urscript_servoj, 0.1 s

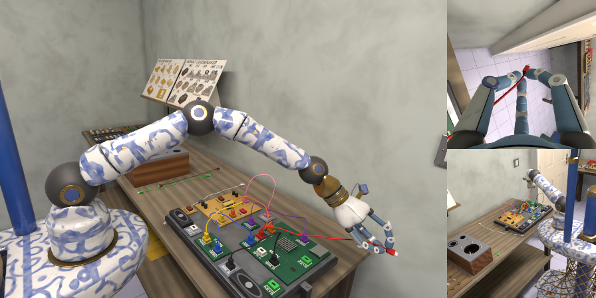R joints 12 60 -36 67 3 19 99, 655 -461 157, 34 -66 -67, -61 -70 37, 6, tips 0 -9 147, 15 9 147, -6 4 146. Torso joints 564. Base. Camera 17 -637 588, 57 75 -33, 80 -60 2
servoj([0.2013, 1.0482, -0.6313, 1.1729, 0.0582, 0.3311, 1.7354])
rq_move(244)
set_thumb([0.000, -0.009, 0.147])
set_index([0.015, 0.009, 0.147])
set_middle([-0.006, 0.004, 0.146])
set_torso([0.564])
set_base([0.000, 0.000, 0.0000])

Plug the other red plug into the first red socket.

servoj([0.2017, 1.0490, -0.6313, 1.1714, 0.0582, 0.3331, 1.7354])
rq_move(245)
set_thumb([0.000, -0.008, 0.146])
set_index([0.015, 0.008, 0.147])
set_middle([-0.005, 0.003, 0.146])
set_base([0.000, 0.000, 0.0002])
